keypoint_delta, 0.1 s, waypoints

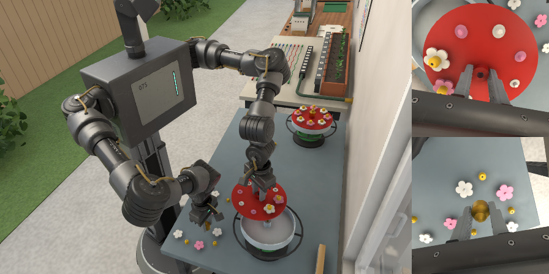R -90 930 637, 0 100 0, -58 0 -82, 29. L 108 805 666, -1 100 0, -52 -1 85, 27. Base. Camera 1805, -6 62 78, 100 10 0

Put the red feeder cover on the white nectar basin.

R499500499485499478518499524 L520503438516501473488500519 B500500500
